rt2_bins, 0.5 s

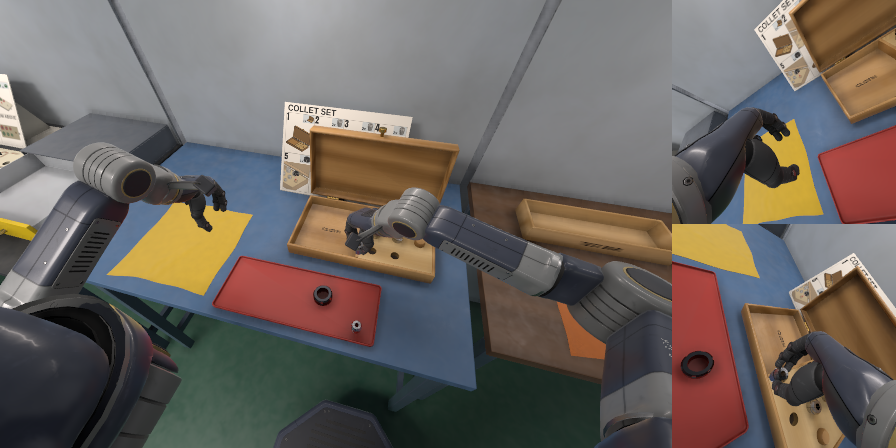R 497 58 124, 0 0 -100, 70 71 0, 19, tips 15 29 124, 24 62 125, 6 63 125, -10 42 56, -22 41 51. L 430 390 214, 0 0 -100, -99 -15 0, 47, tips 15 -16 124, 24 -78 126, 7 -78 125, -10 -40 66, -21 -39 59. Base. Head 14 49. Camera 109 21 646, 64 16 -75, 24 -97 0

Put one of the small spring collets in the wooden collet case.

0 166 103 95 129 128 100 244 128 128 128 128 128 128 128 128 128 128 128 128 128 128 128 128 128 128 128 128 128 129 128 128 128 128 128 128 128 128 128 128 128 128 128 128 128 128 128 128 128 128
